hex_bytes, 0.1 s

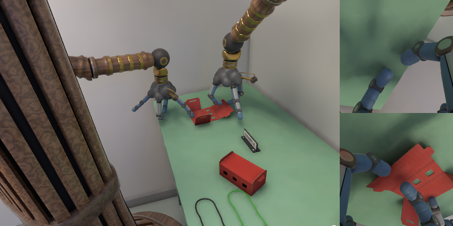R 183 538 907, -14 99 -3, -96 -14 -22, 29, tips 0 -26 165, 145 0 159, 0 22 163, -145 0 159. L -108 564 915, -10 99 3, -20 1 -98, 25, tips 0 23 163, 140 2 162, 0 -22 163, -146 0 157. Base. Camera 576, -7 52 85, 99 13 0

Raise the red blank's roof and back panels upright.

8008767C8800800800E1A800800800800800800800800800800800800800800800800800800DEE800800800800800800800800800800800800800800800
